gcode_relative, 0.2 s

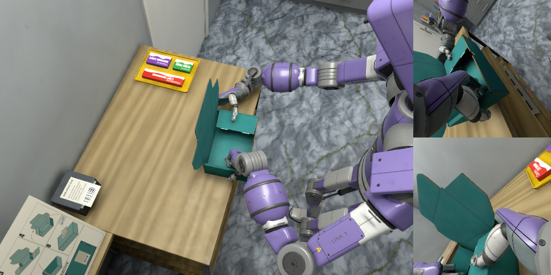R 527 -78 937, -17 98 -7, 98 17 -8, 62, tips 15 9 124, 21 86 125, 4 85 125, -13 85 121. L 442 109 896, 30 32 -90, -20 94 27, 39, tips 16 -25 125, 24 -80 126, 7 -78 126, -10 -40 66. Base. Camera 379 555 1994, 15 -45 -88, -96 -29 -2

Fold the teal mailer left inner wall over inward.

T1 G91 G1 X0.0 Y0.0 Z0.0 A0.0 B0.0 C0.0 S46.5
T2 G91 G1 X-0.5 Y1.9 Z1.0 A0.0 B0.0 C0.0 S33.3
T2 M100 (thumb) -0.4 -3.4 0.2
